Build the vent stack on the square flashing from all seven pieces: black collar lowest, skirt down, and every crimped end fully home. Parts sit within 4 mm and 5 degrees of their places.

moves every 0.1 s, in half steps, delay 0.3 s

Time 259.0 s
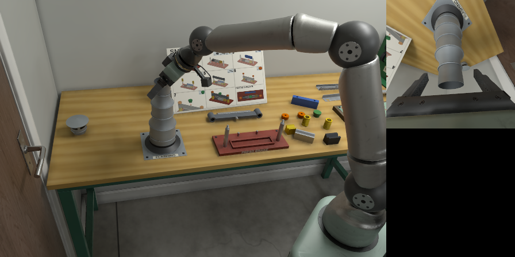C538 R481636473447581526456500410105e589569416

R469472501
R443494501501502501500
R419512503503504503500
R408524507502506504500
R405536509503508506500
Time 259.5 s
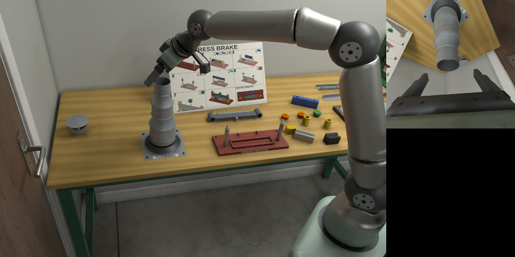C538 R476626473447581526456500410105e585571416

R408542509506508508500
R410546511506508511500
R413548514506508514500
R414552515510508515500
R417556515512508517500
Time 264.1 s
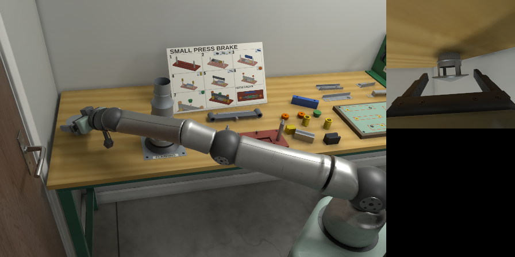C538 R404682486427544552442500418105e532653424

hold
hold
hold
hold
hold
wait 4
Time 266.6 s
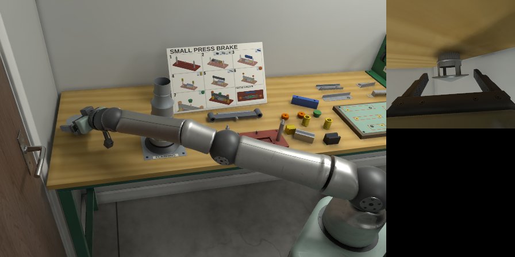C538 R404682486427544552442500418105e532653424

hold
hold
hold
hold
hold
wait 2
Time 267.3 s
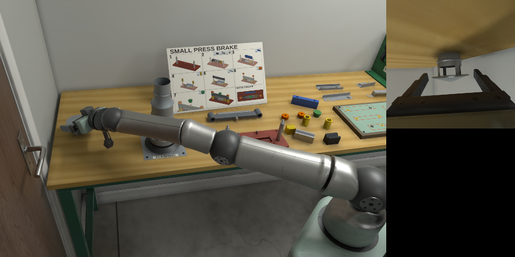C538 R404682486427544552442500418105e532653424

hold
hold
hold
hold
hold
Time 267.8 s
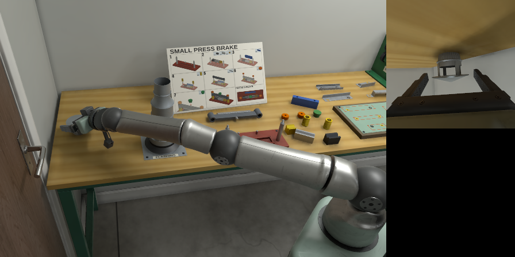C538 R404682486427544552442500418105e532653424

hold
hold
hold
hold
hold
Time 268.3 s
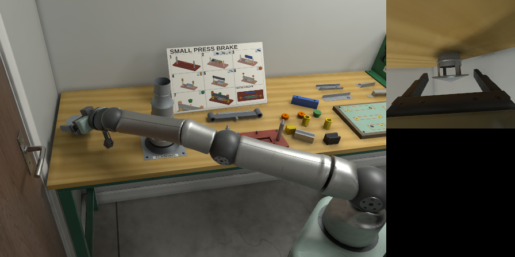C538 R404682486427544552442500418105e532653424

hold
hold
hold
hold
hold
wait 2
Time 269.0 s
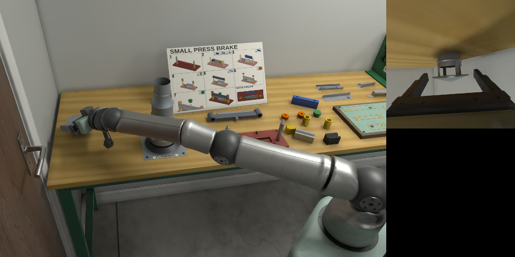C538 R404682486427544552442500418105e532653424

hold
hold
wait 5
R500500500501500501460
R500500500501500501460
R500500500500500500460
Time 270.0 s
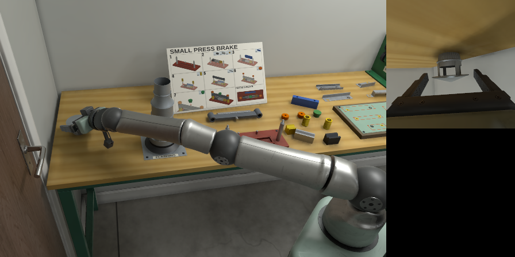C538 R404682486427544552442500418105e532653424

R500502500499500499460
R500502500500500500490
R500502500500500500490
R500502500500500500490
R501492501
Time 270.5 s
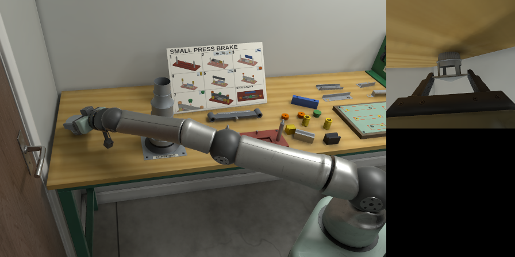C538 R404682486427544552442500418077e532652423

R501478499
R506460497
R515452495
R530442492
R545428488499498499500
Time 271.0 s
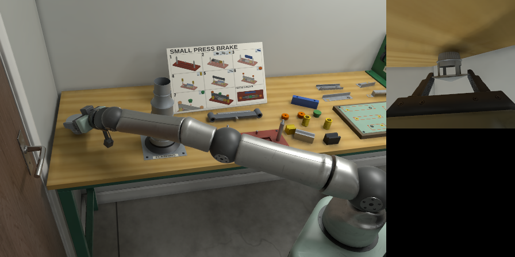C538 R404680486427544552442500418077e532649423

R558414486
R562412484500496500500
R565416484500496500500
R568416484499496499500
R569418486499496499500
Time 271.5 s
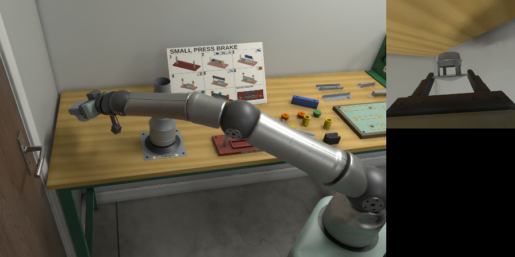C538 R415660483426544551443500418077e540611413

R570420487500496500500
R572422485500496500500
R576424487500496497500
R580430488500496497500
R582432487500496500500
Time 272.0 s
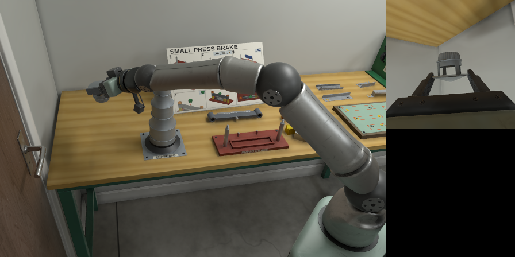C538 R435637478423543548447500415077e559586409

R586436488
R592444491500498500500
R595456491
R595470493499498499500
R585488495499498499500
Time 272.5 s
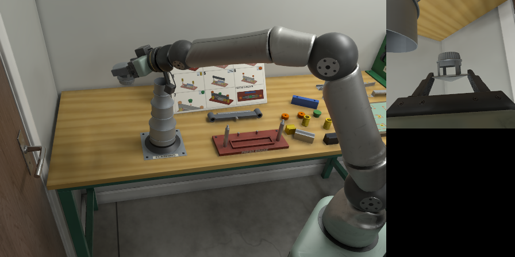C538 R456619475422543545450500414077e579572408

R564506500
R535516501
R513510501
hold
hold
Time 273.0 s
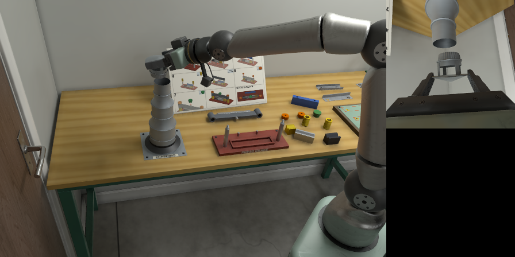C538 R480614473422544544451500413077e603563406

hold
hold
hold
hold
hold
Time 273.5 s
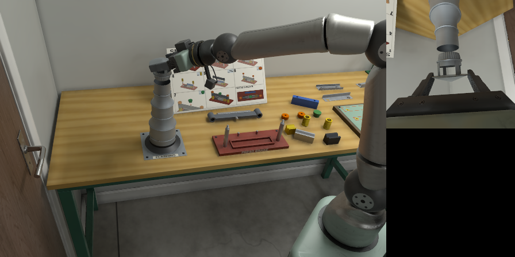C538 R481615473422544544451500413077e603563406

hold
hold
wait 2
R500508503
R500516503
R499518501
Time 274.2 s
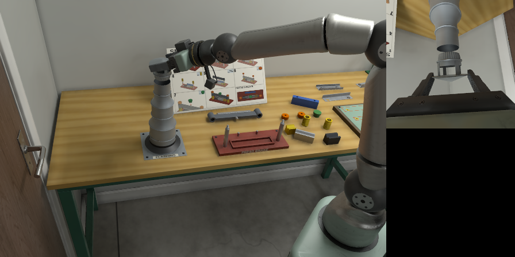C538 R481615473422544544451500413077e603563406

R499516499
R500520500
R501524499
R501528499
R500532500500500497500
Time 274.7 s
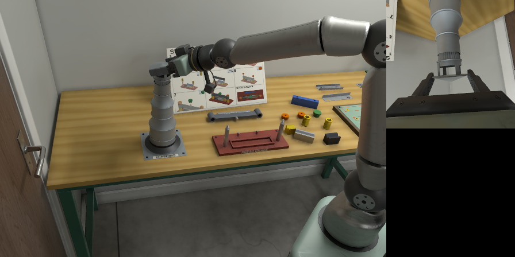C538 R481619473422544544451500413077e601563406

R500530500
R500534500
R501538501
R500540500
hold
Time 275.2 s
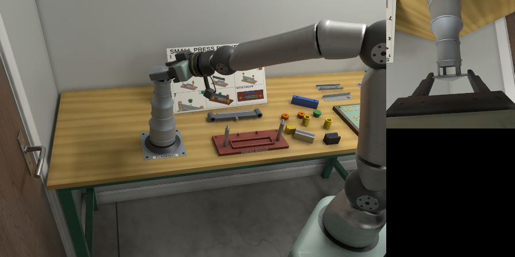C538 R481622473420541545451500413077e600564405

hold
hold
hold
hold
R501548501
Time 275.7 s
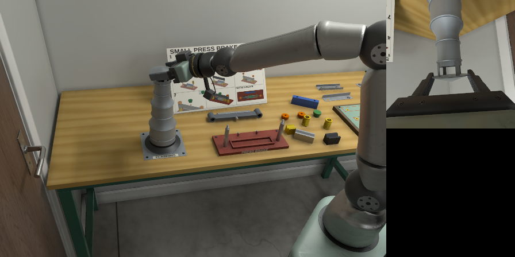C538 R481622473420540545451500413077e599564405

R501554501
hold
hold
hold
hold
hold
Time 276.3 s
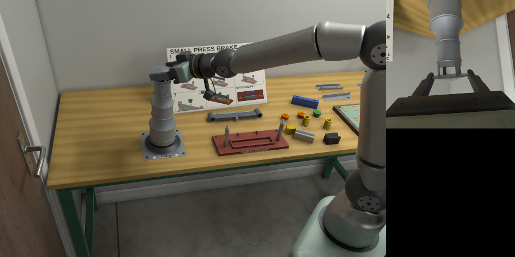C538 R481622473419539545451500413077e599564404

hold
hold
hold
R501530501
R501510501
R501504501
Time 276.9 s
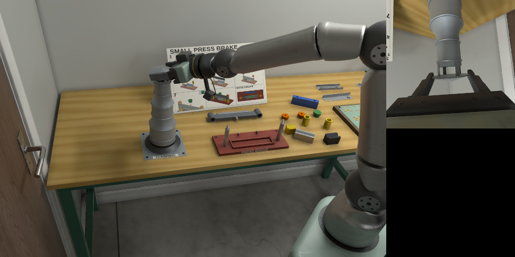C538 R481622473419539545451500413077e599564404

hold
hold
hold
hold
hold
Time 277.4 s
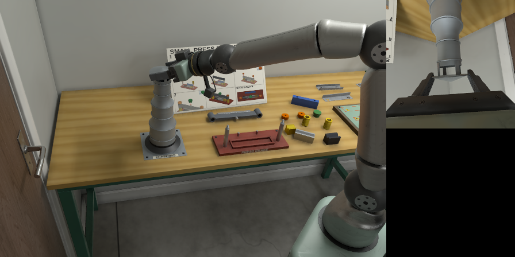C538 R481622473421543544451500413077e600564406

hold
hold
hold
hold
hold
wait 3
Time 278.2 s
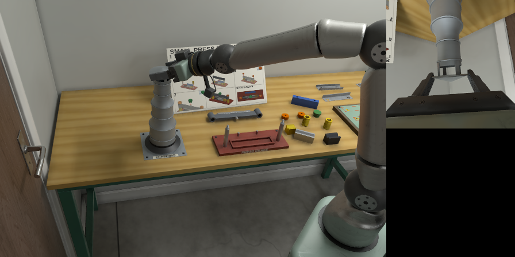C538 R481622473421544544451500413077e600564406

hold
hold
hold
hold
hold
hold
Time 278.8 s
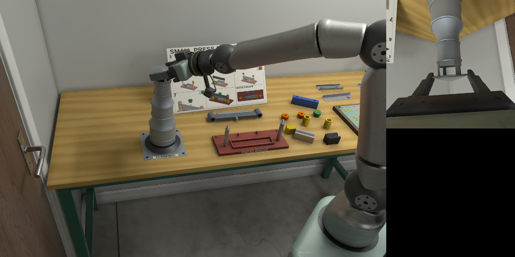C538 R481622473421544544451500413077e600564406

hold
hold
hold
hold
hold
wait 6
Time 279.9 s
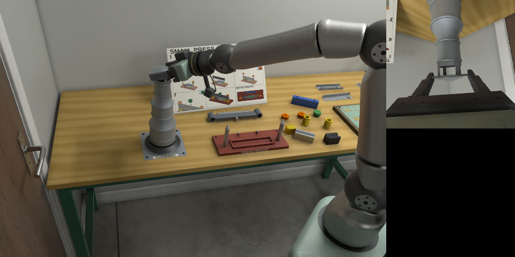C538 R481622473421544544451500413077e600564406

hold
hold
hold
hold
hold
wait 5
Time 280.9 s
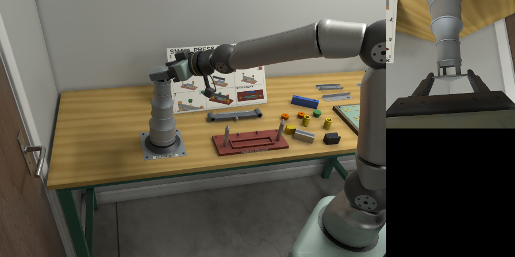C538 R481622473421544544451500413077e600564406

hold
R500500500500500500500
hold
hold
hold
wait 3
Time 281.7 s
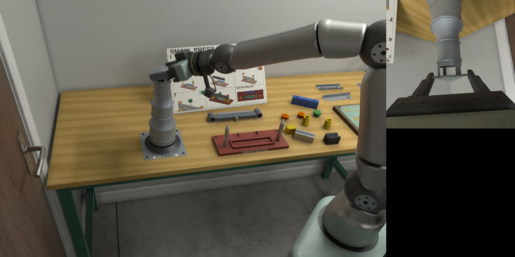C538 R481622473421544544451500413077e600564406

hold
hold
R500500500500500500534
hold
hold
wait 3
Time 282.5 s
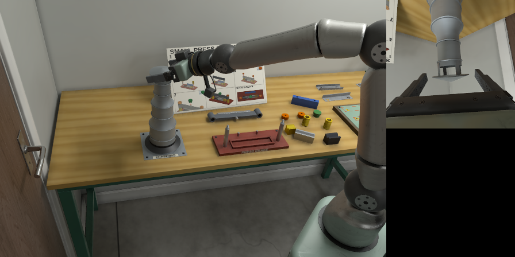C538 R481622473422544544451500413110e600564406

R500496500
R500484500499500499500
R503466500
R513444495
R522430488
R535430481
R538442478
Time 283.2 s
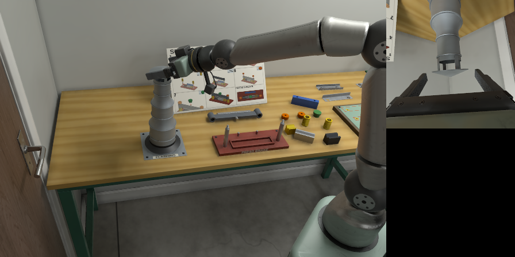C538 R481617473422545544451500413110e604563406

R531456479
R521474487
R510490496
hold
hold
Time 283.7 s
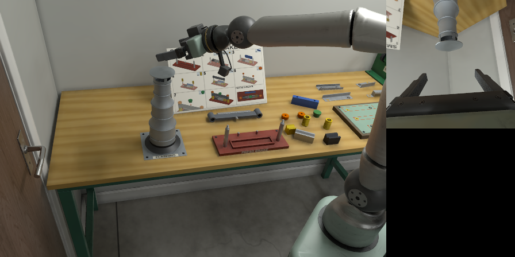C538 R490600468422544544451500413110e614561398

hold
hold
hold
hold
hold
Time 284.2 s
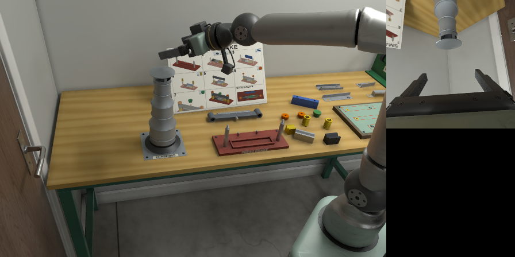C538 R491600468422544544451500413110e614561397

hold
hold
hold
hold
hold
hold
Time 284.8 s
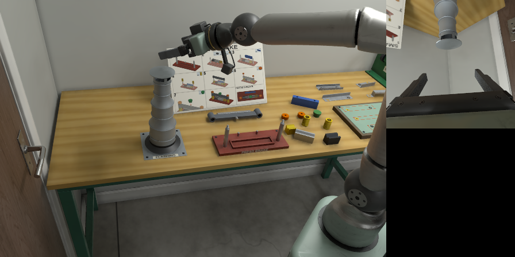C538 R490600468422544544451500413110e614561397

hold
hold
hold
hold
hold
hold
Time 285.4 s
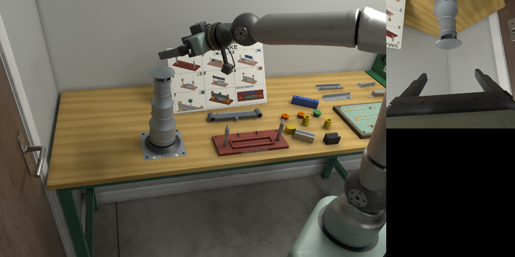C538 R490600468422544544451500413110e614561397

hold
hold
hold
hold
hold
hold
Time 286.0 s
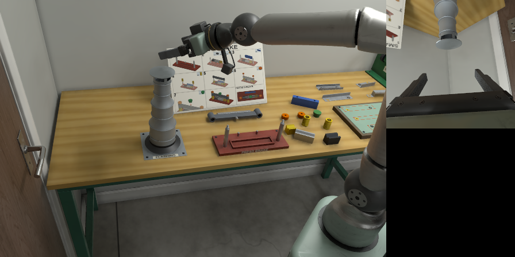C538 R490600468422544544451500413110e614561397

hold
hold
hold
hold
hold
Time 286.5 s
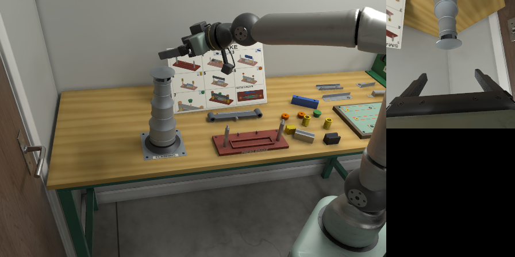C538 R490600468422544544451500413110e614561397

hold
hold
hold
hold
hold
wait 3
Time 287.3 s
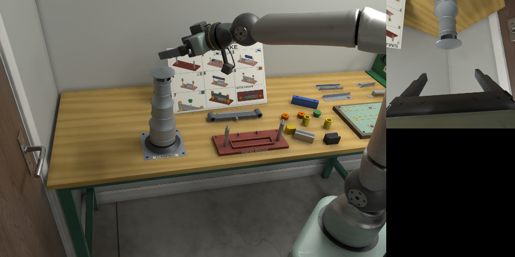C538 R490600468422544544451500413110e614561397

hold
hold
hold
hold
hold
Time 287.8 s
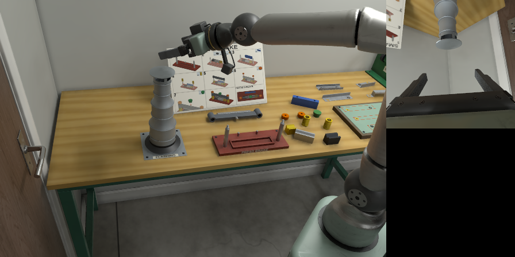C538 R490600468422544544451500413110e614561397

hold
hold
hold
hold
hold
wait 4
